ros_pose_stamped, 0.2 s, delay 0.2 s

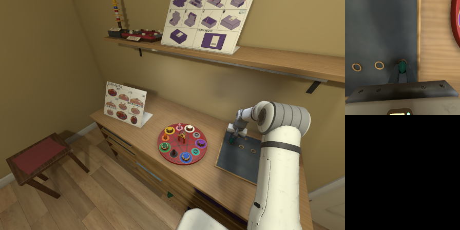R 676 144 47, 1 0 -100, -8 100 0, 17. Base. Camera -5 197 743, 63 42 -65, 55 -83 0
pose: {position: {x: 0.6757, y: 0.1444, z: 0.0468}, orientation: {x: -0.042, y: 0.999, z: 0.002, w: 0.005}}
gripper: {position: 0.0167}
base: {forward: 0.0000, left: 0.0000, turn_left: 0.000}

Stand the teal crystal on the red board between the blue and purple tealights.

pose: {position: {x: 0.6425, y: 0.1725, z: 0.0832}, orientation: {x: -0.042, y: 0.999, z: 0.002, w: 0.005}}
gripper: {position: 0.0000}
base: {forward: -0.0001, left: 0.0000, turn_left: 0.000}
